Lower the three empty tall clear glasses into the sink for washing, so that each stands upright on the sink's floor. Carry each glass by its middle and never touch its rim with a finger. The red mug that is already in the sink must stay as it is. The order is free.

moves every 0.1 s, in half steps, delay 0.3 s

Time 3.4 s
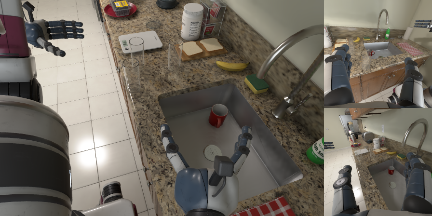C551 R519584300514516598599500486126t500425645i523574647m500574647r477574647e504557166 L424598401598515488488494401126t500576645i523426647m500426647r477426647e409526387

hold
L503502501
L514508502499504507500e509494491
L531518505496508520500e521484479
L551526509495510531500e536476468
L566534513495510542500e549470455
L579540518498508552500e559466442
L588544523501502559500e566468429
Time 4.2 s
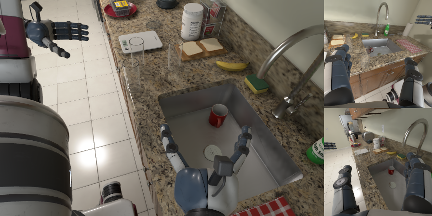C551 R519584300514516598599500486126t500425645i523574647m500574647r477574647e504557166 L428601402596524483485490402126t500576645i523426647m500426647r477426647e411525385

L591542524507496561500e572472422
L589536525512492558500e572478418
L584530523518488551500e567484418
L575522518520484543500e558490422
L563516512521486535500e547494431
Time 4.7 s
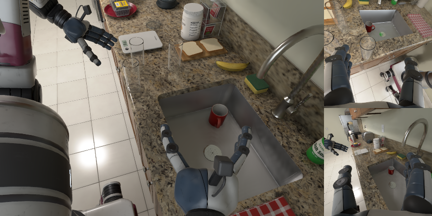C551 R519584300514516598599500485126t500425645i523574647m500574647r477574647e504556166 L450614407572567480488484402126t500576645i523426647m500426647r477426647e427517370

L547510507517490523500e533496449
L528504502512492512500e519498469
L510502502e507498486
Le500500496
L500500500
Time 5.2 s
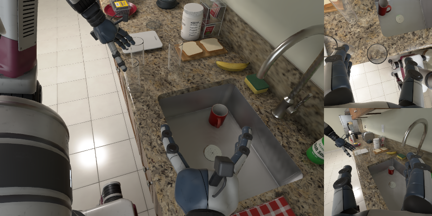C551 R519584300514516598599500486126t500425645i523574647m500574647r477574647e504556166 L467619410547588500502499400126t500576645i523426647m500426647r477426647e442515351

hold
L500500500t500497500i500503500m500503500r500503500
L502514499501500497500t500488500i500512500m500512500r500512500e510506511
L504532500499500494500t500488500i500512500m500512500r500512500e520514524
L504550500500500491500t500490500i500511500m500511500r500511500e528524542
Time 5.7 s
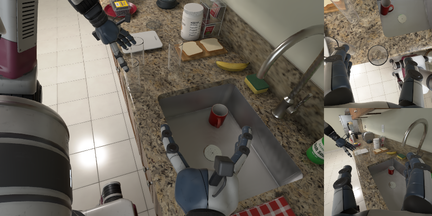C551 R519584300514516598599500486126t500425645i523574647m500574647r477574647e504557166 L467619410547588501503500400126t500576645i523426647m500426647r477426647e442515350

L504566500500500487500t500493500i500511500m500511500r500511500e533534557
L503572501502500486500t500494500i500509500m500509500r500509500e530540568
L501572502502500486500t500494500i500504500m500504500r500504500e511538575
L501560502501500488500t500493500i500503500m500503500r500503500
L500544500500500491500t500499500i500503500m500503500r500503500
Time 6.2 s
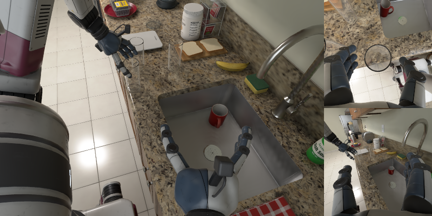C551 R519584300514516598599500486126t500425645i523574647m500574647r477574647e504557166 L469631410554584501503500400100t500562646i523444647m500444647r477444647e448520359

L499530498t500502499i500502500m500502500r500502500
L499522498501500497500t500497499
Lt500490500i500504500m500504500r500504500
Lt500497500i500500499m500500499r500500499
L500500500t500495500i500502500m500502500r500502500
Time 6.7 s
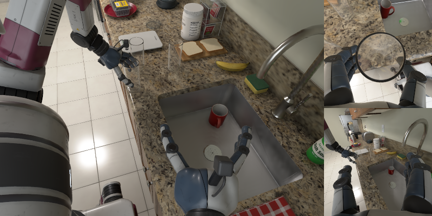C551 R519584300514516598599500486126t500425645i523574647m500574647r477574647e504557166 L469644411561579501502500400092t500558645i523448647m500448647r477448647e448527374

Lt500502500i500498500m500498500r500498500
Lt500499499i500504500m500504500r500504500
Lt500496500i500505500m500505500r500505500
hold
Lt500496500i500505500m500505500r500505500
Lt500497500i500505500m500505500r500505500
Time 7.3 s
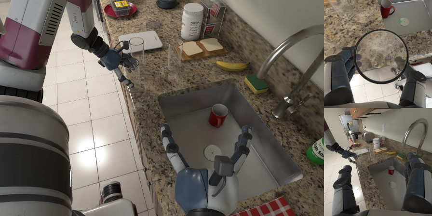C551 R519584300514516598599500486126t500425645i523574647m500574647r477574647e504557166 L469645411561579502502500400083t500552645i523451647m500451647r477451647e448528376

Li500505500m500505500r500505500
Lt500497500i500505500m500505500r500505500
Lt500496500i500505500m500505500r500505500
Lt500496500i500505500m500505500r500505500
Lt500496500i500505500m500505500r500505500
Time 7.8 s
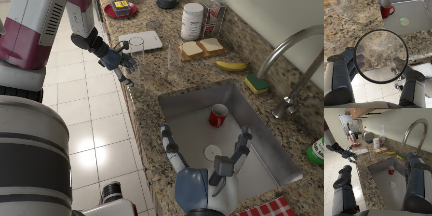C551 R519584300514516598599500486126t500425645i523574647m500574647r477574647e504557166 L469645411561579502502500400071t500548645i523458647m500458647r477458647e448528376

Lt500495500i500505500m500505500r500505500
Lt500495500i500505500m500505500r500505500
Lt500495500i500505500m500499500r500505500
L502500499499500498500t500495500i500505500m500499500r500505500
Lt500500499i500505500r500505500
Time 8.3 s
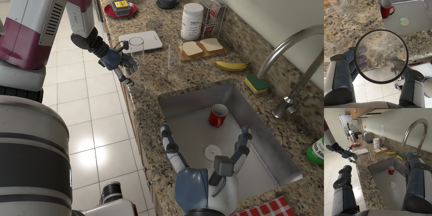C551 R519584300514516598599500486126t500425645i523574647m500574647r477574647e504557166 L469645411561579502502500400059t500542645i523466647m500464647r477466647e448528376

L500500500t500500499i500501500r500501500
Lt500492498i500503499m500504499r500504499
Lt500482497i500507498m500509498r500507498
L500498500t500476495i500511497m500512498r500511497
L502480499
L506458499t500477495i500512497m500512498r500512497
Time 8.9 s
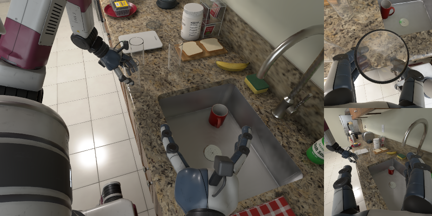C551 R519584300514516598599500486126t500425645i523574647m500574647r477574647e504557166 L469645411562579501502500400057t500539644i523470647m500464646r477469647e448528377

L523438493500498500500
L545430488i500512498e516468417
L573446481500498500500e532482418
L596472475500496500500
L604490473500496500500
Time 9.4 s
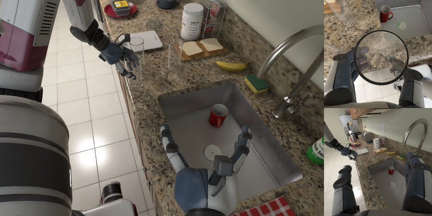C551 R519584300514516598599500486126t500425645i523574647m500574647r477574647e504557166 L473635410562579502503500400055t500538644i523470646m500465646r477470646e447524369

L606498472500496500500
L606498472e546518452
L606498472501496497500e544522453
L606504472501496497500e540524459
L606510472499496498500e540528468
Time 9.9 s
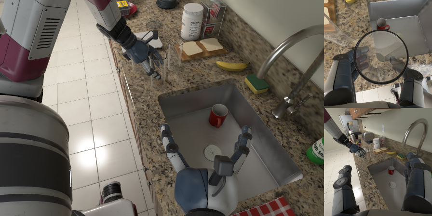C551 R519584300514516598599500486126t500425645i523574647m500574647r477574647e504556166 L499630402561579504506500400055t500538644i523470647m500465646r477470646e457523350

L603520476500496500500e543534478
L599534476502496499500e532530503
L591552477501496497500e534538517
L577568481
L562584486499498498500
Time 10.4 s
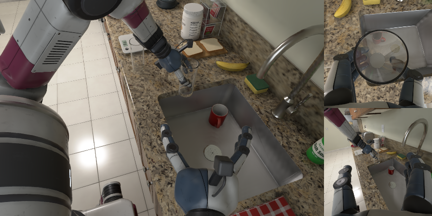C551 R519584300514516598599500485126t500425645i523574647m500574647r477574647e504556166 L527634395560579506510500400055t500538644i523470647m500465646r477470646e469530340

L546594490
L528602494502498499500
L514608498502498499500e552590502
L504608500e547592500
L501602502
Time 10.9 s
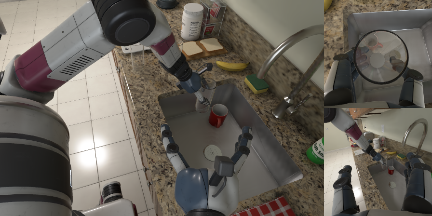C551 R519584300514516598599500485126t500425645i523574647m500574647r477574647e504556166 L545655390561579507512499401055t500538644i523470647m500465646r477470646e481545343

L497584504
L495564504
L497534504
L498512501
hold
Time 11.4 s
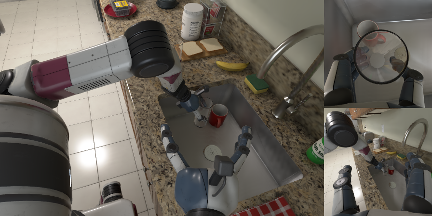C551 R519584300514516598599500486126t500425645i523574647m500574647r477574647e504556166 L546681389561579507512500401055t500538644i523470647m500465646r477470646e492568344

L498498501
hold
hold
L500514500
L500530500
L498540501
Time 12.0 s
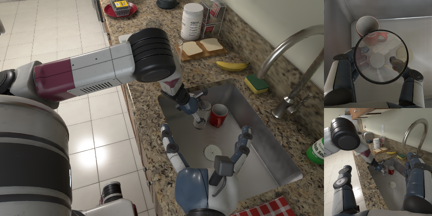C551 R519584300514516598599500486126t500425645i523574647m500574647r477574647e504557166 L546684390561579508513500401055t500538644i523470647m500465646r477470646e493572345

L498538501
L497528499
L500518500
L500512500
L497512499
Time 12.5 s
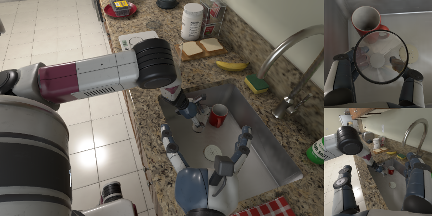C551 R519584300514516598599500486126t500425645i523574647m500574647r477574647e504557166 L546693390561579508513500401055t500538644i523470647m500465646r477470646e495579346

hold
L500502500
hold
L500502500
L500504500t500483497i500509498m500509499r500509499
Lt500494500i500503500m500503500r500503500
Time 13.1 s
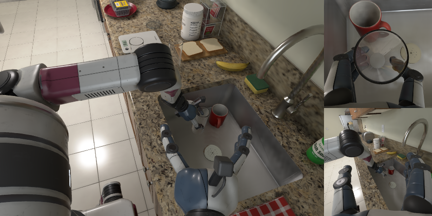C551 R519584300514516598599500486126t500425645i523574647m500574647r477574647e504557166 L546696390561579508513500401055t500538644i523470647m500465646r477470646e495582346

Lt500501500i500499500m500499500r500499500
Lt500502500i500498500m500498500r500498500
Lt500503500i500497500m500497500r500497500
Lt500504500i500496500m500496500r500496500
Lt500512500i500484500m500488500r500485500
Lt500514500i500481500m500486500r500482500
Lt500510500
hold
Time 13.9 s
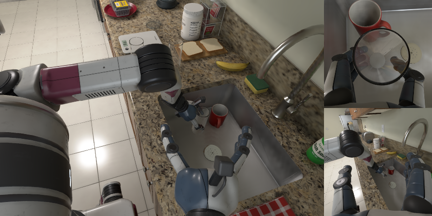C551 R519584300514516598599500486126t500425645i523574647m500574647r477574647e504557166 L546696390561579508513500401063t500542645i523466647m500461646r477465646e495583346

Lm500498500
hold
Lr500499500
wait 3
L497480499t500504500i500496500m500496500r500496500
L497456499t500506500i500494500m500494500r500494500
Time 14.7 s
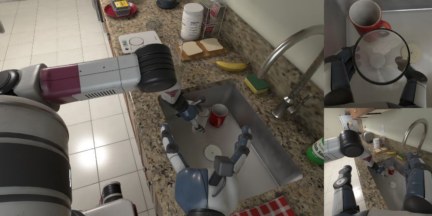C551 R519584300514516598599500486126t500425645i523574647m500574647r477574647e504557166 L546696390561579508513500401087t500553645i523448647m500448646r477448646e495582347

L495430498500498500500t500506500
L490412498499498503500
L488400499499498503500e465394510
L490396498r500499500e457394516
L489394501498498501500
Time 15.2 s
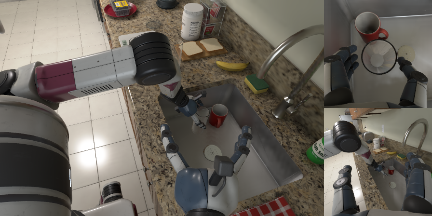C551 R519584300514516598599500486126t500425645i523574647m500574647r477574647e504557166 L545682389561579509514500401098t500559645i523443647m500443646r477443647e493569344

L484394503499496503500
L477396508499496503500
L470398516497496504500
L461404525497494504500
L453410531498494505500e432432505
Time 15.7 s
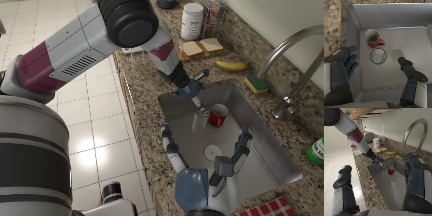C551 R519584300514516598599500486126t500425645i523574647m500574647r477574647e504557166 L541657390560580510517500401099t500559645i523443647m500443646r477442647e483548346

L444420540498494505500e443446496
L434430548498492505500e449458495
L429444556498490505500e457466498
L423454558498490505500e465476501
L421462562498490505500
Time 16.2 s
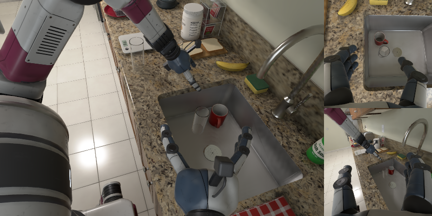C551 R519584300514516598599500486126t500425645i523574647m500574647r477574647e504557166 L527630400556582513523499403099t500559645i523443647m500442646r477442647e462526348

L420470564498490505500
L421474566498490505500
L418474565499490507500e481494516
L418474565499490507500e483496517
L420476564498490505500e484498523
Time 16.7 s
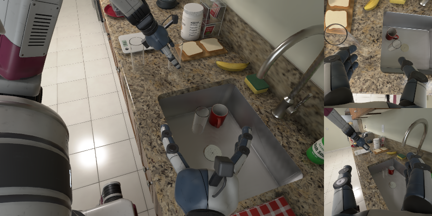C551 R519584300514516598599500486126t500425645i523574647m500574647r477574647e504557166 L506621417552584516532499405099t500559645i523443647m500442646r477442647e453520351

L419482567500490504500
L419490567501490506500
L421504563498490505500
L428516558498490505500
L441524548500492504500
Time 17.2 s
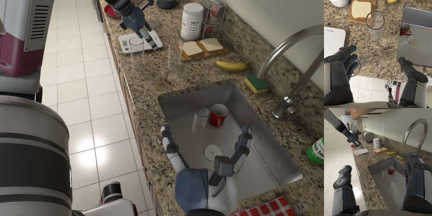C551 R519584300514516598599500486126t500425645i523574647m500574647r477574647e504557166 L486615433547586519540499408099t500559645i523443647m500442646r477442647e448519357

L458522533500494504500
L479514516501496502500e503508516
L494504505e506504504
Le502500499
hold
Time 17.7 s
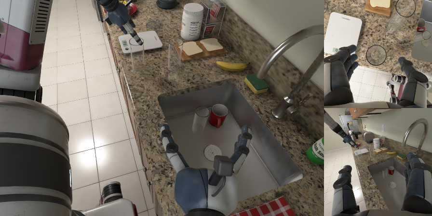C551 R519584300514516598599500486126t500425645i523574647m500574647r477574647e504557166 L470620446542588521546499411099t500559645i523443647m500442646r477442647e443522369

L500502500t500495500i500503500m500505500r500504500
L503516501501500497500t500494500i500504500r500505500
L504532503504500494500t500495500i500504500m500505500r500505500
L503550505505500491500t500499500i500501500m500501500r500501500e471510538
L503564505506500489500t500492501i500504501m500505501r500504501e478520548
L502572504507500488500t500501500i500501500m500502500r500501500e491528551
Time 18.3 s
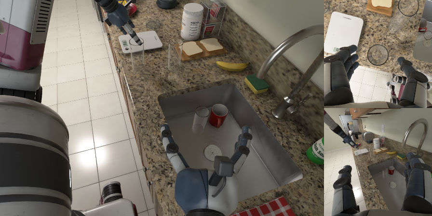C551 R519584300514516598599500486126t500425645i523574647m500574647r477574647e504557166 L470621447542588522546500411093t500556645i523445647m500446646r477445647e443522370

L502570504507500488500t500493500i500505500m500505500r500506500e501534548
L499556503507500490500t500502500i500500499m500499500r500500499e509532538
L499542503504500494500m500498500r500499500e503526530
L500530500502500495500e495518522
L500520500503500496500i500499500e492512517
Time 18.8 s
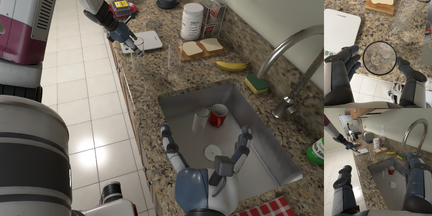C551 R519584300514516598599500486126t500425645i523574647m500574647r477574647e504557166 L471638448551582526546500411084t500552645i523448647m500450647r477449647e439528382

L500510500e495504509
Le499502503
hold
L500500500
Lt500495499i500505500m500504500r500504500
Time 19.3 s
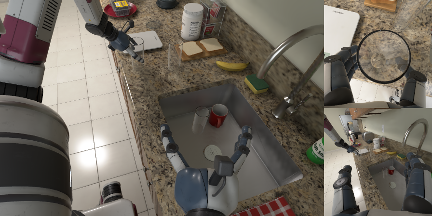C551 R519584300514516598599500486126t500425645i523574647m500574647r477574647e504556166 L471645448554579528546500411087t500554645i523448646m500449647r477448647e439533388

Lt500494499m500505500r500505500
Li500505500
Li500505500m500505500r500505500
Li500505500m500505500r500505500
Lt500498500i500505500m500505500r500505500
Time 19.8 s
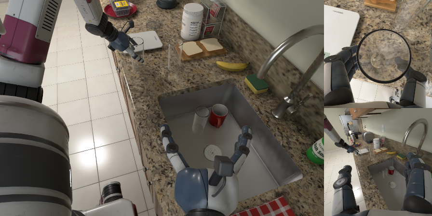C551 R519584300514516598599500486126t500425645i523574647m500574647r477574647e504557166 L471645448554579528546500411081t500550645i523451646m500451647r477451647e439533388

Lt500497500i500505500m500505500r500505500
Lt500496500i500505500m500505500r500505500
Lt500496500i500505500m500505500r500505500
Lt500495500i500505500m500505500r500505500
Lt500495500i500505500m500505500r500505500
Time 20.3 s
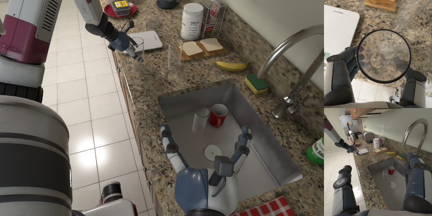C551 R519584300514516598599500486126t500425645i523574647m500574647r477574647e504557166 L471645448554579528546500411072t500547645i523458646m500458647r477457647e439533388

Lt500495500i500505500m500505500r500505500
Lt500500501i500505500m500505500r500505500
Lt500501500i500505500m500505500r500505500
Li500505500m500500499r500505500
Li500505500m500499500r500505500
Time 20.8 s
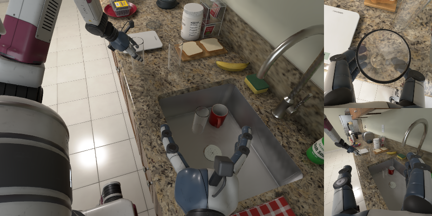C551 R519584300514516598599500486126t500425645i523574647m500574647r477574647e504557166 L471645448554579528546500411059t500542645i523465646m500465647r477465647e439533388

Li500505500r500505500
Li500505500r500505500
Lt500499500i500501500r500501500
Lt500490499i500503499m500505499r500504499
Lt500481498i500507498m500509499r500508498
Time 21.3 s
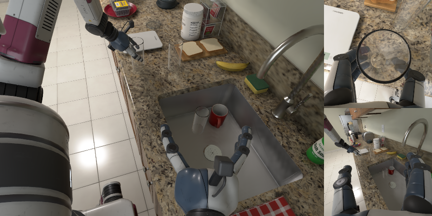C551 R519584300514516598599500486126t500425645i523574647m500574647r477574647e504557166 L471645448554579528546500411061t500544645i523472647m500465647r477471647e439533388

Lt500476496i500511497m500512498r500512497
L500496500
L500480500t500477496i500513497m500512498r500514497
L505458496
L515438480499506498500
L527430463500512500500e528466436
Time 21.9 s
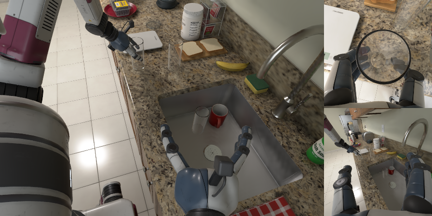C551 R519584300514516598599500486126t500425645i523574647m500574647r477574647e504557166 L471645448554579528546500411056t500541645i523472646m500467646r477472647e439533388

L544448444500518500500e550476432
L561474427500522500500e542484443
L567490422500524500500e525488455
L566496420500526500500e521490459
L566498418500526500500e521494464
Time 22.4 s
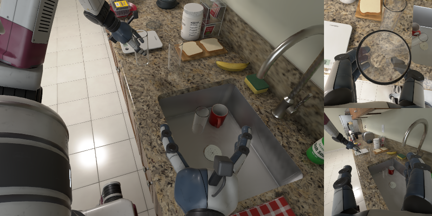C551 R519584300514516598599500486126t500425645i523574647m500574647r477574647e504556166 L479631438557579523537500407055t500541645i523473646m500468646r477472647e444525375

L566498420499526498500e521496464
L566498420499526498500
L566498420498526501500
L566498420498526501500
L566498420499526498500e523502465
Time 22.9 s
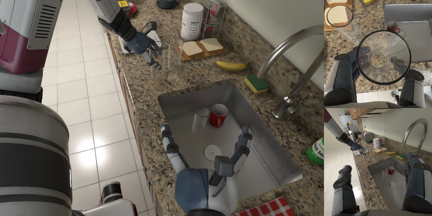C551 R519584300514516598599500486126t500425645i523574647m500574647r477574647e504557166 L497630416561579509514501401055t500541645i523473646m500468646r477472647e450523363

L566498420499526498500e527504463
L566498420500526500500e525506464
L566498420500526500500e523508465
L566498420499526498500e523510465
L568498419499526498500e521510470
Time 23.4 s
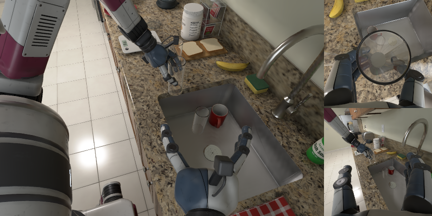C551 R519584300514516598599500486126t500425645i523574647m500574647r477574647e504556166 L515630394561579494490500401055t500541645i523473646m500468646r477472647e457523352

L567498418500526500500e517510481
L566498420500526500500e519512480
L566498420499524498500e525518473
L566498420497524499500e529522469
L566500420497526499500e526522481
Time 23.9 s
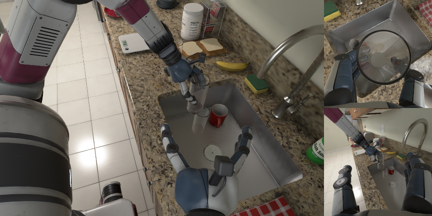C551 R519584300514516598599500486126t500425645i523574647m500574647r477574647e504556166 L533630371557579480466500406055t500541645i523473646m500468646r477472647e463525343

L566506420499526498500e523522502
L565512423500524500500e527526510
L564524426500524500500e533534513
L562540429499522498500e541546516
L555558439499520498500
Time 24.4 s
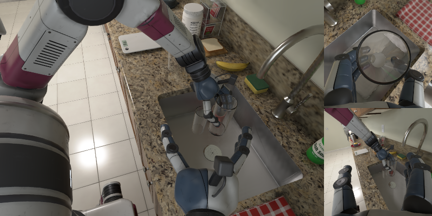C551 R519584300514516598599500486126t500425645i523574647m500574647r477574647e504557166 L551632348551579466445500417055t500541645i523473646m500468646r477472647e470531337

L546572447499516498500
L534586460499512498500
L525594473501508497500
L515600484499506498500e538576515
L508604494
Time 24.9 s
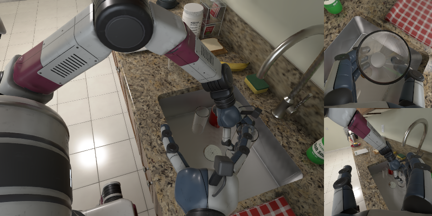C551 R519584300514516598599500485126t500425645i523574647m500574647r477574647e504556166 L565647330543579457430499428055t500541645i523473646m500468646r477472647e482545339

L502604499
L499596503
L497578504
L498558505
L497530504
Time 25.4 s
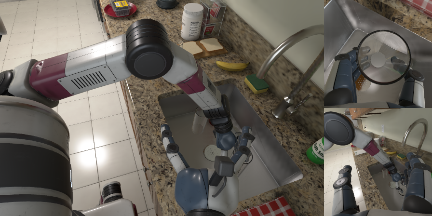C551 R519584300514516598599500485126t500425645i523574647m500574647r477574647e504557166 L568674326542579455427499431055t500541645i523473646m500468646r477472647e492566343

hold
L500498500502500499500
hold
L501502502
L499514503e505514496
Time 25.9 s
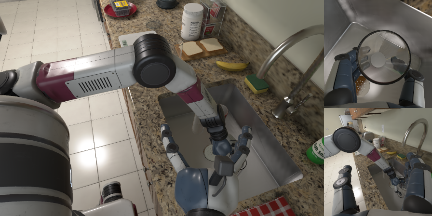C551 R519584300514516598599500486126t500425645i523574647m500574647r477574647e504557166 L568684327542579455428500431055t500541645i523473646m500468646r477472647e494576346

L498530501
L499540498
L500538500
L498528501
L498518501
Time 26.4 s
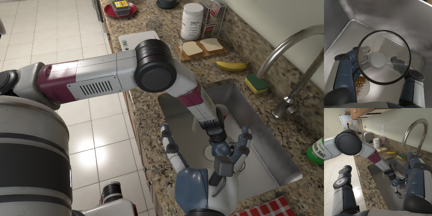C551 R519584300514516598599500486126t500425645i523574647m500574647r477574647e504557166 L568689327542579455427500431055t500541645i523473646m500468646r477472647e495579346

L500512500
L500512500
L500506500
hold
hold
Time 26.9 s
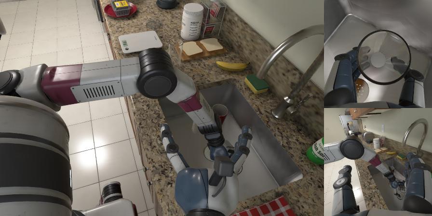C551 R519584300514516598599500486126t500425645i523574647m500574647r477574647e504557166 L568696327542579455427500431055t500541645i523473646m500468646r477472647e495586347

L500504500t500482497i500509498m500509498r500510497
Lt500494500i500503500m500503500r500504500
Lt500501500i500499500m500499500r500499500
Lt500502500i500498500m500498500r500498500
Lt500503500i500497500m500497500r500497500
Lt500504500i500496500m500496500r500496500
Lt500512500i500482500m500487500r500481500
Lt500514500i500478500m500483500r500478500
